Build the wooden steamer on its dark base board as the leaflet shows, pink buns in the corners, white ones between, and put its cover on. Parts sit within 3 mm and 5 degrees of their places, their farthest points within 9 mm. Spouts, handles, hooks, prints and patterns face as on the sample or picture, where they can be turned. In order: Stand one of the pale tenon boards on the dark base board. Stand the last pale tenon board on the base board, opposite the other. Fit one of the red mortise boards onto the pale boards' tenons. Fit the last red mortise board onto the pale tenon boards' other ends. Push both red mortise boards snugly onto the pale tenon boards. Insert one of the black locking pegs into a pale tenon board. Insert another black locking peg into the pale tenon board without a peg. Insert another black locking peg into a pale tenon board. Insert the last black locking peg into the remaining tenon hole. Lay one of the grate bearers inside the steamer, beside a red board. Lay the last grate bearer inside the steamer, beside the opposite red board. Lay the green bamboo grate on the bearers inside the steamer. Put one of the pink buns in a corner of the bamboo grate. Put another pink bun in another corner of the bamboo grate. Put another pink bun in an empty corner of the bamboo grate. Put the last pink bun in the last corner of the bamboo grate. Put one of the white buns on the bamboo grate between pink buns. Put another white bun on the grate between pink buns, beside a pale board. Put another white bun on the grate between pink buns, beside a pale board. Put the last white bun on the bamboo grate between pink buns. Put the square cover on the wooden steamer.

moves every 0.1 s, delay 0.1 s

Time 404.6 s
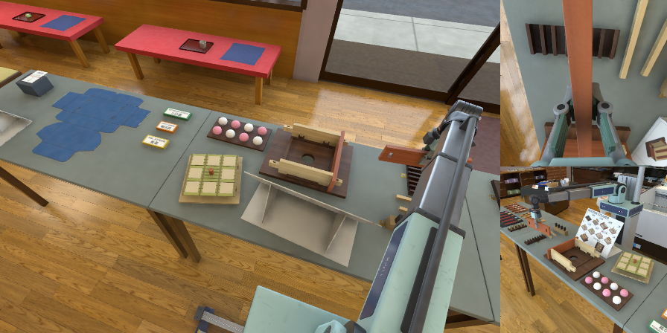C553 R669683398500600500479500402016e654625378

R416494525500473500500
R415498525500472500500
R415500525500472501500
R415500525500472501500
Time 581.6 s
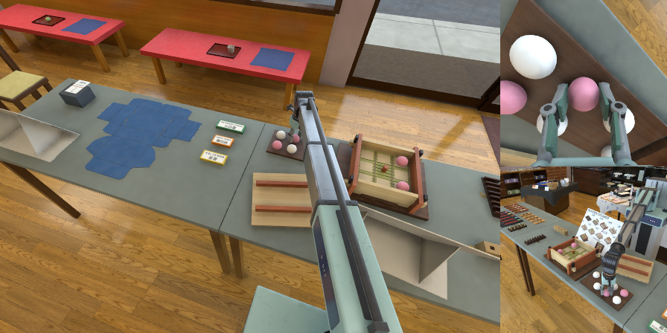C553 R555715455500600501591500542040e554655430

R503468497
R507453493
R515444484
R525445473
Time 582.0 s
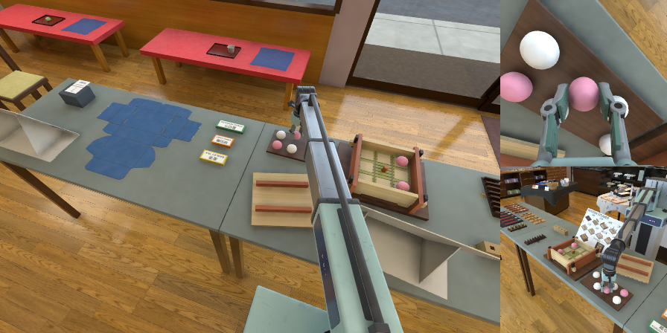C553 R556707455500600501591500542040e555647429

R537454461
R547466452
R553480444
R557489441
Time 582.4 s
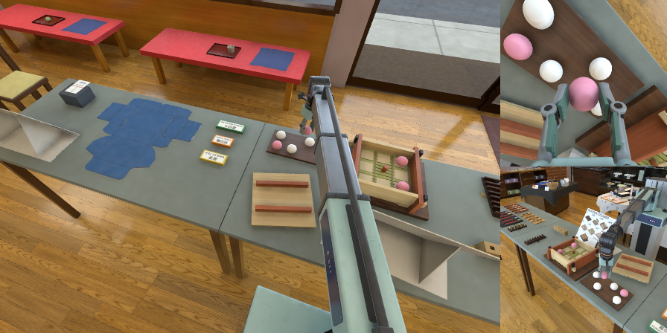C553 R566692444500600501591500542039e564633419

R559496439
R559499438
R559500438
R559500438
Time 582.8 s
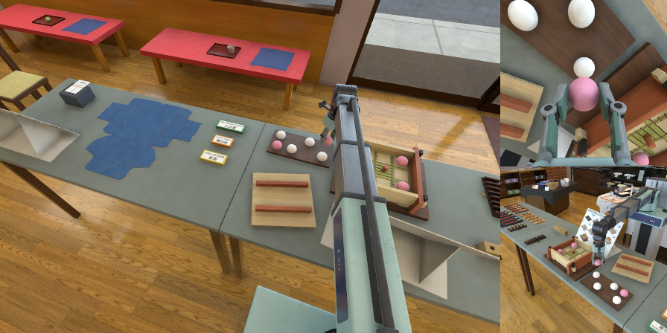C553 R585689424500600501591500542039e580631399

R559500438
R559501439
R554503443
R548504450
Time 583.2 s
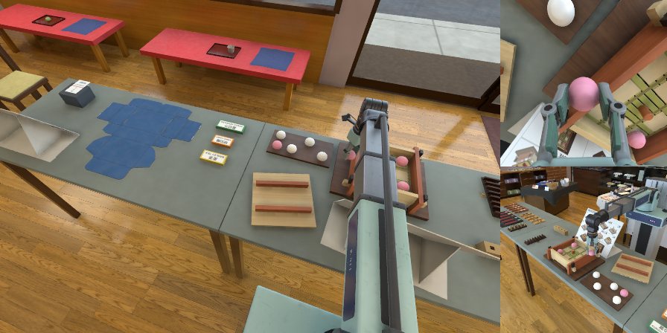C553 R604689404500600501591500542039e596631380

R536506462
R524507475
R513505487
hold
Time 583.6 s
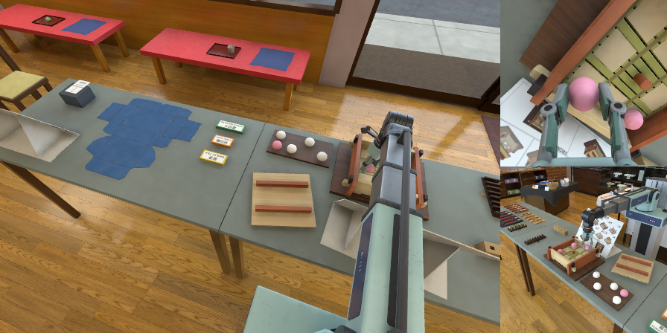C553 R617691390500600501591500542039e607632367

hold
hold
hold
R499507500
R499514501
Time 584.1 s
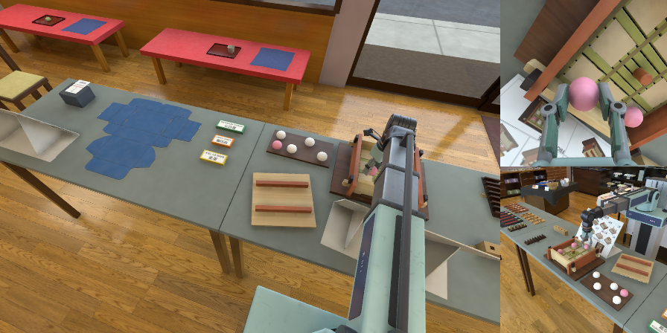C553 R619691389500600501591500542039e608633366

R499525501
R500532501
R500531500
R500524500
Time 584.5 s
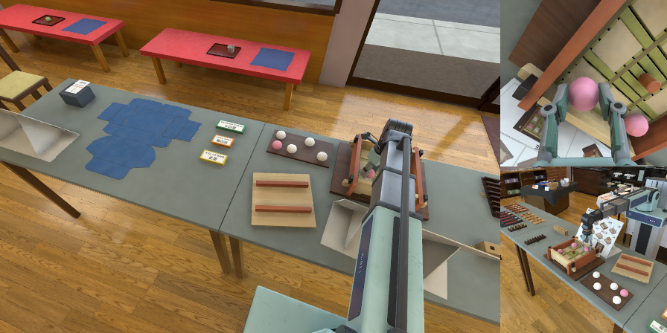C553 R619698389500600501591500542039e608638366

R500513500
hold
hold
hold
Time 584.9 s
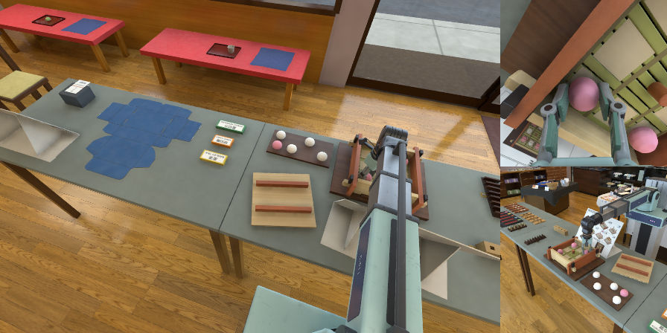C553 R619704389500600501591500542039e608644366

R500501500499500500512
hold
hold
hold
hold
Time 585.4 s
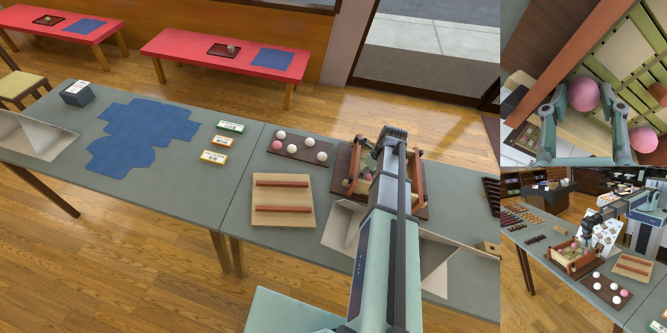C553 R619704389500600500591500542050e608644367

hold
R500496500
R500490500
R500480500
R500469500
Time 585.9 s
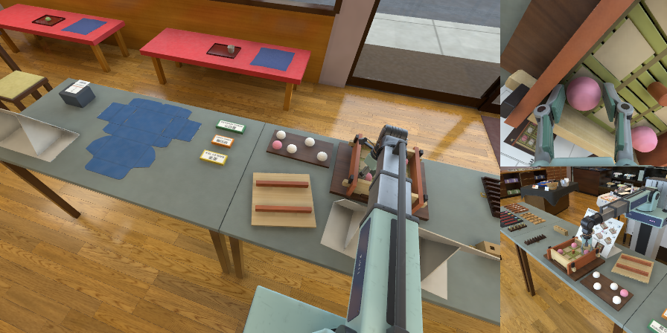C553 R619702389500600500591500542052e608642367

R498465501
R494469504
R484480510
R470490519
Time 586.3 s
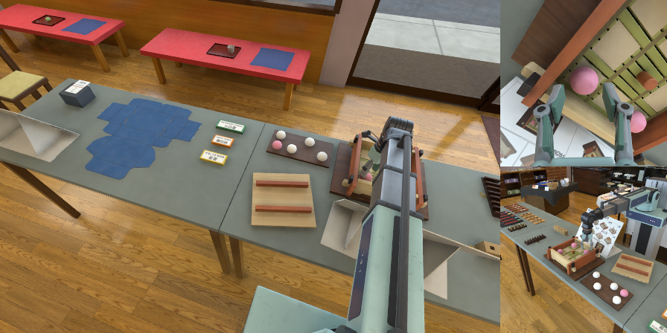C553 R618693390500600500591500542052e608634367

R456497528
R443502536
R436504541
R431506543
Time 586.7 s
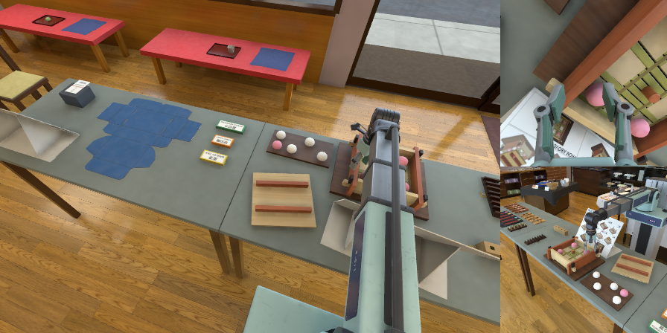C553 R606691397500600500591500542052e597632374

R430507544501500500509
R430507544
R430507544
R430507544
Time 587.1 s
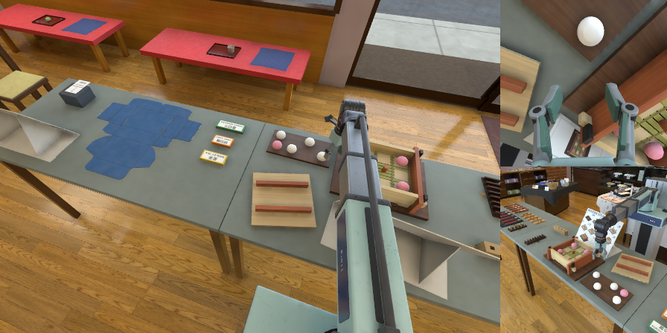C553 R581693413501600500591499542061e574635390

R430507544500500501500
R430507544
R430508544
R430510543
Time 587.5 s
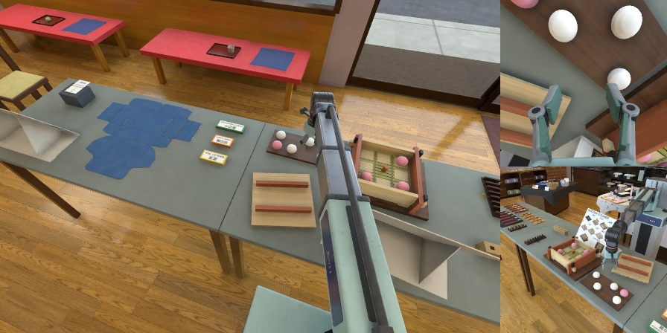C553 R561695426501600500591499542061e559636401

R434514541
R441518536
R455520528
R471520518
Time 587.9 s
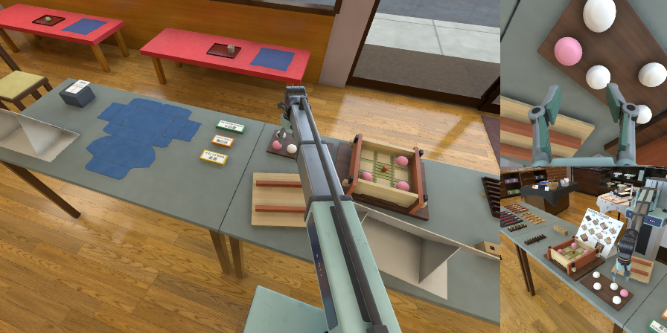C553 R540699439500600500591500542061e540640414

R485516510
hold
hold
R500501500
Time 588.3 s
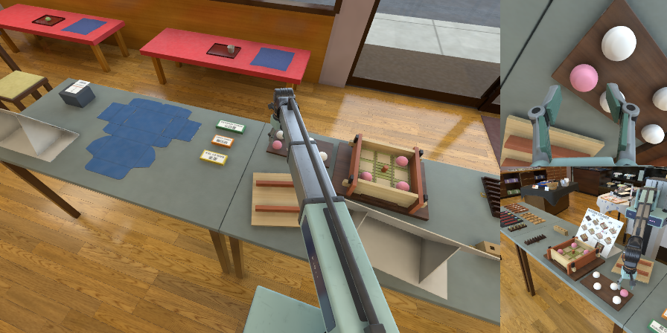C553 R532705444500600500591500542061e534645419

hold
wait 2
R500505500
R501511501
R501521501
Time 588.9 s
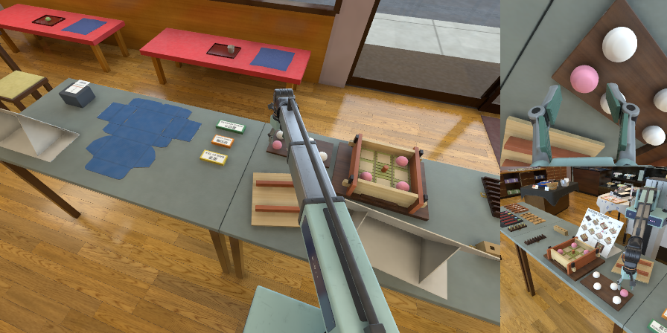C553 R532705444500600500591500542061e534645419

R501527501
R500526500
R500520500
R500511500
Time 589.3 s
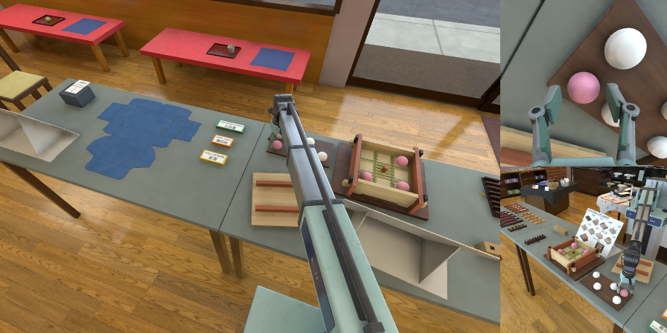C553 R532713444500600500591500542061e534652419

hold
hold
R500501500500500500478
hold
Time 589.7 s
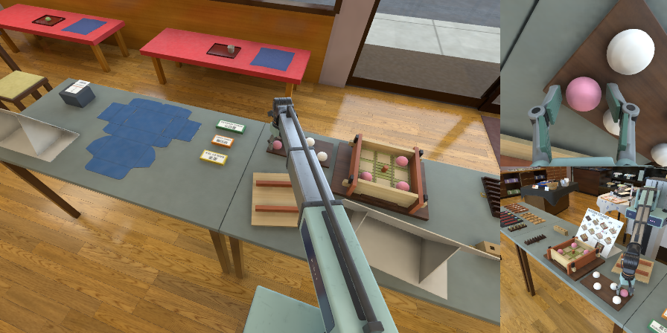C553 R532715444500600500591500542061e534654419

hold
R500500500
hold
hold
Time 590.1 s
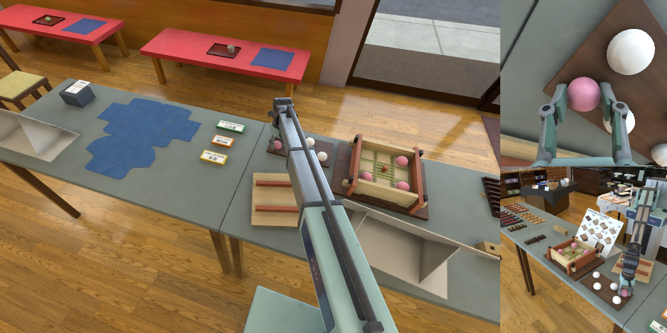C553 R532716444500600500591500542042e534655420

hold
R500493500500500500497
R502486499
R512475497
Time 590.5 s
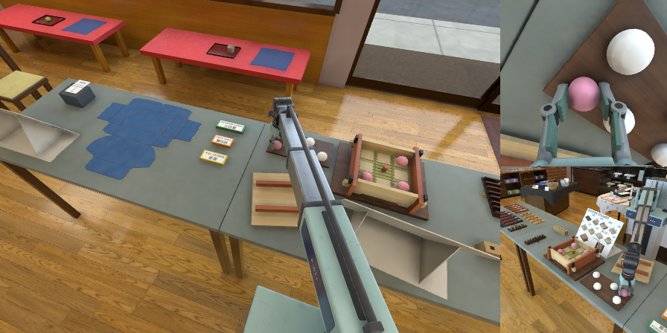C553 R532715444500600500591500542040e534654420

R525468494
R545467490
R562469486
R575474483
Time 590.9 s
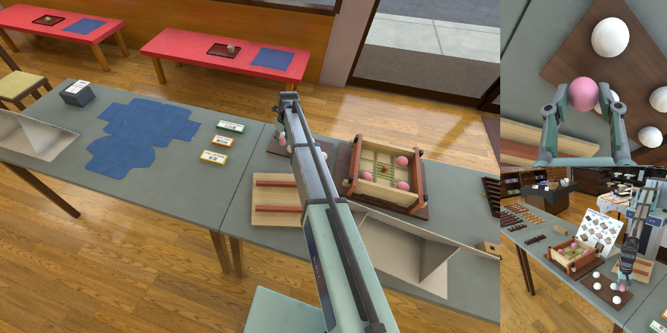C553 R539706443500600500591500542039e540646418

R581478482
R582481481
R583483481
R583483481
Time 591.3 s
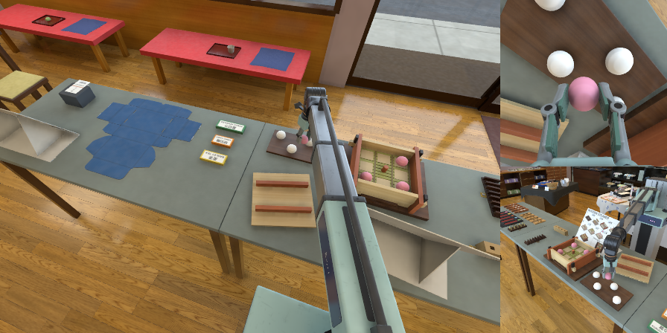C553 R564699437500600500591500542039e562639412

R583482481
R583482481
R583483481
R584484481
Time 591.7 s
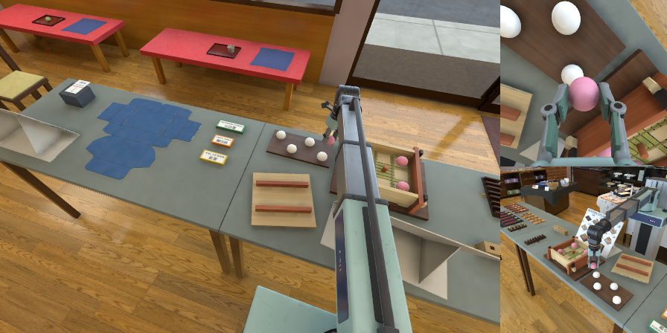C553 R591693431499600500591500542039e585634406

R583487482
R577492483
R568499484
R549507488
